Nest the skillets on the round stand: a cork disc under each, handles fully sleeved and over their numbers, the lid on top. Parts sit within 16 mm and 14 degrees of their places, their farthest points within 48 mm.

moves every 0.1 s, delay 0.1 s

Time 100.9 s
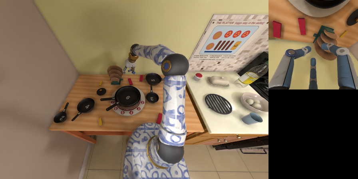C552 R479632409470591530409463521040t500484647i529517646m471517646e535554320 E500552

R501499500487541514500
R500500500485544515500
R500500500485544515500
R501500499487539513500
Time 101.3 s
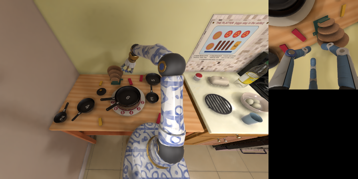C552 R480631410470590530449458575040t500484647i529517646m471517646e531552319 E500552

R500500500490531511500
R494500505494520508500
R488500510497510507500
R479500517497507508500
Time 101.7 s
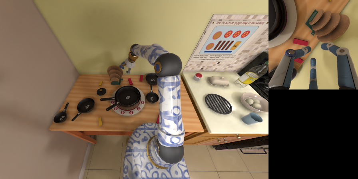C552 R478631411468590531490464593040t500484647i529517646m471517646e527552318 E500552

R473499523497509511500
R469500526497510512500
R471500525497509512500
R476500520497508510500
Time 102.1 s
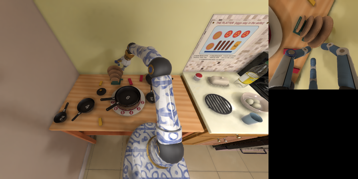C552 R466631421459586531508469595040t500484647i529517646m471517646e523561326 E500552

R483500514498506508500
R490500508
hold
R499499501501500501500
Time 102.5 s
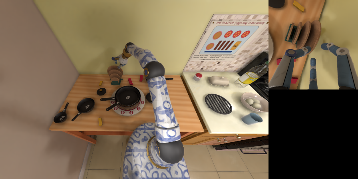C552 R459631426454583531517473595040t500484647i529517646m471517646e520569331 E500552

hold
hold
hold
R498504501
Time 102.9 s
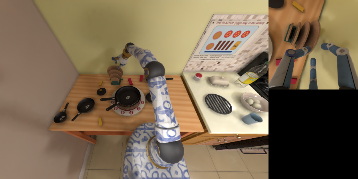C552 R459631426453582532517473595040t500484647i529517646m471517646e520569331 E500552

R496508503
R493512503499500500500
R493513501
R494510498
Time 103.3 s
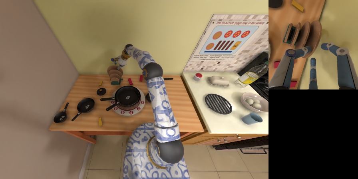C552 R457635427453582531517474595040t500484647i529517646m471517646e518572333 E500552

R496507496
R498503495
R499501495
hold
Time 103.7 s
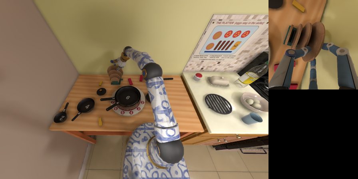C552 R455638426453582531517474595039t500485646i529517646m471517646e518572333 E500552

hold
Rt500498501
Rt500496502
Rt500495502
Rt500499502
Rt500521490
Rt500523487
hold
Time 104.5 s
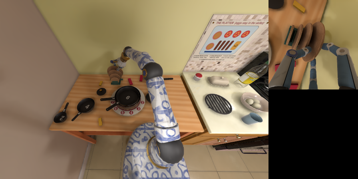C552 R455638425453582531517474595036t500490646i529517646m471517646e518571332 E500552

hold
Ri500495500m500495500
Ri500492500m500492500
Ri500490500m500489500
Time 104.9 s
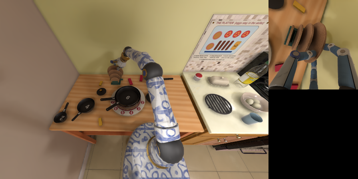C552 R455638425453582531517474595033t500502639i530520647m470520647e518571332 E500552

Ri500488500m501487500
Ri499488499m501487499
hold
hold
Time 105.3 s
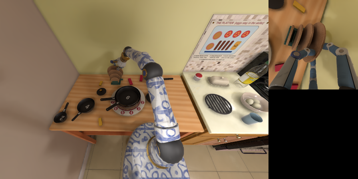C552 R455638425453582531517474595030t500498641i530516648m470516648e518571332 E500552

R500495500
R501489499500500501500
R504479499500500507500
R508471499500500513500
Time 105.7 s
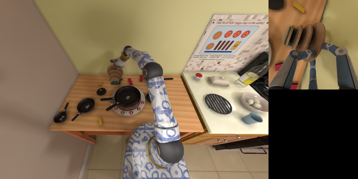C552 R455636425452582532517473595030t500499640i530516648m470516648e518570332 E500552

R511467499501500517500
R511465499500500519500
R510463499500500520500i500501498m501502498
R509464499500500520500i500502497m501504497
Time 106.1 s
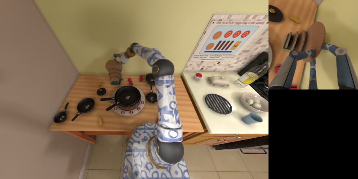C552 R458622425435569532523478595030t500499640i530516648m470516648e530565330 E500552

R510467497499500518500i500503497m500505497
R510475493496501515500i500499497m500499497
R512491484490504511500i500494499m500493499
R514505477485505506500i500489500m500487500
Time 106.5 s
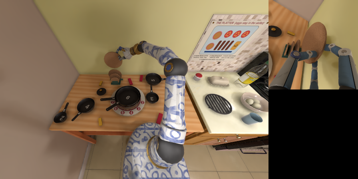C552 R462607423420551532530487595036t500504637i530522645m471523645e542563328 E500552

R515512473482506504500e516488487
R515514473482506503500i500496502m500496502
R515513473482506503500i500495502m501495502
R515513473482507502500i499493502m501494502
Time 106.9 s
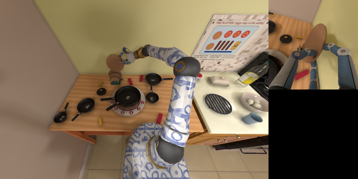C552 R468611412419551527539512591031t500500640i530519646m470519646e550558322 E500552

R515514472482507502500i499490501m501491501
R515513472482507502500i499489500m502489500
R515513472482507502500i498488498m502487498
R515513473482507501500i500489496m501488496
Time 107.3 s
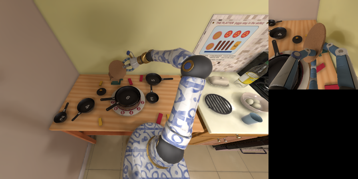C552 R475617400419555522548537580030t500500640i530517649m470518649e553552315 E500552

R515513472482507501500
R514512472483507501500
R515513472483507501500i499500499m500501499
R515512472482507500500m501501499
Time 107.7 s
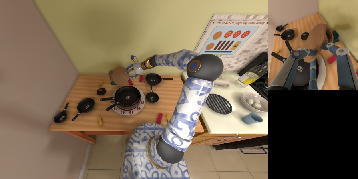C552 R482623388420558517555557561030t500499640i530517647m470517647e554547308 E500552

R515512473482507500500i499500498m501500498
R514513472483508500500i499496498m501495498
R514512472483508500500i498492498m501491498
R514512472483508499500i498488499m501487499
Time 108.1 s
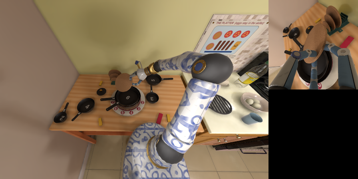C552 R488629375422561511560571537034t500503638i530521646m470521646e554544303 E500552

R514512473483508499500
R514512474483508499500i500497501m500497501
R512510477486506499500i500496501m501497501
R509507483490505499500i500494501m501495501
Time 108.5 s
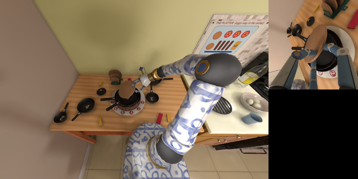C552 R494634363423564505564577510031t500501639i529519647m470519647e553541299 E500552

R504503491494503500500i500491500m502492500
R501501497i499488498m502489499
R500500500499499500500i499487496m502487497
R500500500i499487496m502486496
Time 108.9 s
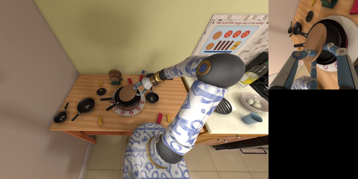C552 R497636358423564502564577499031t500501639i530518648m471519648e553540297 E500552

hold
Ri499500500m500500499
hold
hold
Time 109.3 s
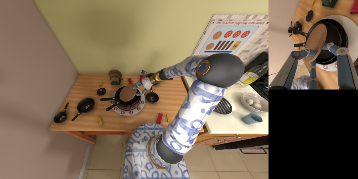C552 R497636358423564501564577499030t500500639i530517647m470518647e553540298 E500552

R500506499i499496500m501495499
R499513499i499492499m501491498
R499520499i498488498m501487498
R499525499i498485497m501485498
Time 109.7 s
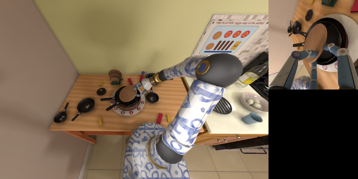C552 R497639358423564501564577499033t500502638i530521647m470520647e554542299 E500552

R498524499
R498520500500501499500i500498499m501499500
R499515500i499498499m501498500
R499510500i499496499m502497500
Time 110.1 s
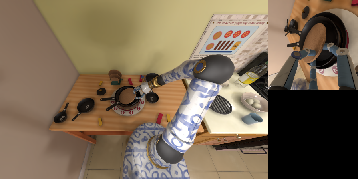C552 R496649358423564501564577499031t500500639i530518647m470518647e557546305 E500552

Ri499492499m502492499
R500501500i498488499m502488498
Ri498485498m503485497
hold
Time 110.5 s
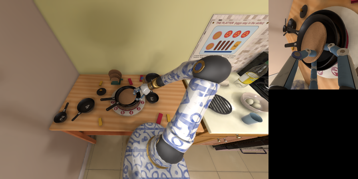C552 R496652358424565502565576499033t500501638i530520647m470520647e558548307 E500552

Rt500491507i502502500m498502500
Rt500485505i504504500m496504500
Rt500489502i507505499m493505499
Rt500488501i505503499m495503499
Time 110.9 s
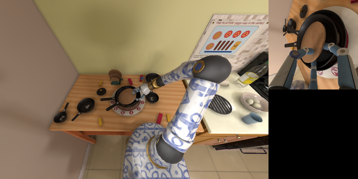C552 R496652358424565502565576498041t500491643i532521647m468521647e558548307 E500552

Rt500489501i501499500m498500500
Rt500486502i498498500m499498500
Rt500489503m501497501
Rm502497500
